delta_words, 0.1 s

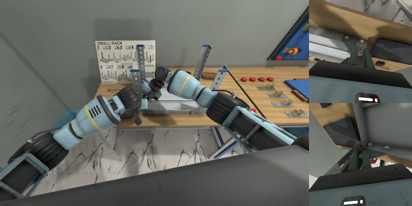R -77 496 431, -59 77 -24, 80 60 0, 12. L -82 500 391, 6 89 44, -100 7 0, 18. Base. Head -10 49. Camera 577, 0 75 66, 100 0 0

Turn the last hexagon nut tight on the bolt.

R left 1 near 1 tipaway 0 close 12 L near 1 tipaway 0 B500500500 E499500
